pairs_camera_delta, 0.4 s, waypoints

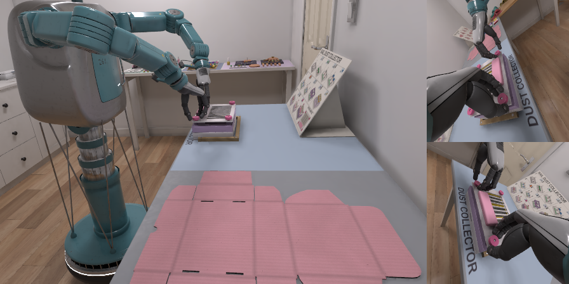R -67 -97 1079, 6 92 38, 82 -26 51, 29, tips 15 25 124, 24 69 125, 6 69 125. L -40 -175 1261, 6 92 39, -22 -37 90, 29, tips 15 -25 124, 25 -68 125, 6 -69 125. Base. Camera 418, -6 -92 -39

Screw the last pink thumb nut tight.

R: position x=+1 y=+0 z=+0 rotation rx=-1.1 ry=-20.5 rz=-8.3 grip=-1 thumb thumb_x=+0 thumb_y=+0 thumb_z=+0 index index_x=+0 index_y=+0 index_z=+0 middle middle_x=+0 middle_y=+0 middle_z=+0 | L: position x=-2 y=+0 z=-1 rotation rx=-1.5 ry=-20.4 rz=-8.3 grip=+1 thumb thumb_x=+0 thumb_y=+0 thumb_z=+0 index index_x=-1 index_y=-1 index_z=+0 middle middle_x=+0 middle_y=+0 middle_z=+0 | base forward=+0 left=+0 turn_left=+0.0
